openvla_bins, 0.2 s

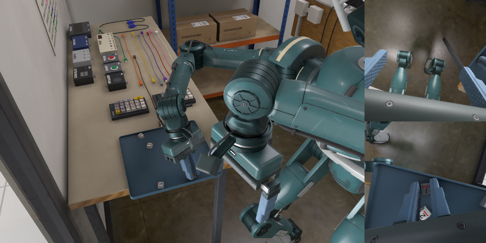R 30 146 825, 28 88 40, -73 46 -51, 15. L 98 118 506, 4 77 64, -53 -53 67, 110. Base. Camera 1465, -4 -77 -64

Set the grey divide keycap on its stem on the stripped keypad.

128 128 128 128 128 128 24 128 128 128 128 128 128 255 128 128 128
